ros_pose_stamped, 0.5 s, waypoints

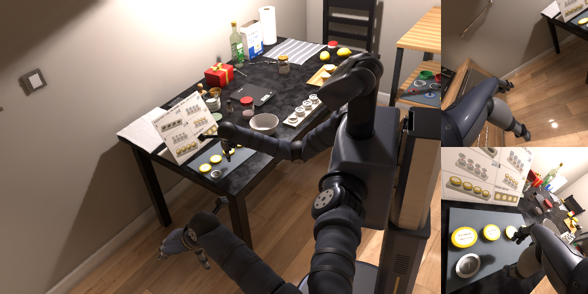R 595 -255 826, 0 0 -100, 40 -91 0, 57, tips 15 10 125, 24 82 125, 6 83 125, -9 40 66, -21 39 60. L 431 399 1028, 0 0 -100, -99 17 0, 96, tips 15 12 123, 21 -106 124, 4 -106 125, -13 -107 122, -28 -104 102. Base. Camera -2 894 1875, 38 -69 -61, -92 -37 -15
right_pose: {position: {x: 0.5949, y: -0.2552, z: 0.8262}, orientation: {x: -0.978, y: -0.206, z: 0.002, w: 0.000}}
right_gripper: {position: 0.0571}
right_thumb: {thumb_x: 0.0149, thumb_y: 0.0104, thumb_z: 0.1247}
right_index: {index_x: 0.0241, index_y: 0.0822, index_z: 0.1255}
right_middle: {middle_x: 0.0063, middle_y: 0.0828, middle_z: 0.1254}
right_ring: {ring_x: -0.0095, ring_y: 0.0399, ring_z: 0.0659}
right_little: {little_x: -0.0215, little_y: 0.0390, little_z: 0.0595}
left_pose: {position: {x: 0.4305, y: 0.3993, z: 1.0280}, orientation: {x: -0.644, y: 0.765, z: 0.000, w: 0.001}}
left_gripper: {position: 0.0960}
left_thumb: {thumb_x: 0.0151, thumb_y: 0.0120, thumb_z: 0.1231}
left_index: {index_x: 0.0211, index_y: -0.1057, index_z: 0.1242}
left_middle: {middle_x: 0.0040, middle_y: -0.1062, middle_z: 0.1253}
left_ring: {ring_x: -0.0125, ring_y: -0.1069, ring_z: 0.1216}
left_little: {little_x: -0.0281, little_y: -0.1044, little_z: 0.1022}
base: {forward: 0.0000, left: 0.0000, turn_left: 0.000}

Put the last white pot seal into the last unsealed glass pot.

right_pose: {position: {x: 0.6323, y: -0.1821, z: 0.8037}, orientation: {x: -0.983, y: -0.184, z: -0.001, w: -0.001}}
right_gripper: {position: 0.0568}
right_thumb: {thumb_x: 0.0149, thumb_y: 0.0103, thumb_z: 0.1247}
right_index: {index_x: 0.0240, index_y: 0.0824, index_z: 0.1255}
right_middle: {middle_x: 0.0062, middle_y: 0.0829, middle_z: 0.1254}
right_ring: {ring_x: -0.0095, ring_y: 0.0398, ring_z: 0.0659}
right_little: {little_x: -0.0213, little_y: 0.0390, little_z: 0.0596}
left_pose: {position: {x: 0.4305, y: 0.3994, z: 1.0281}, orientation: {x: -0.644, y: 0.765, z: -0.001, w: 0.000}}
base: {forward: 0.0000, left: -0.0001, turn_left: 0.000}
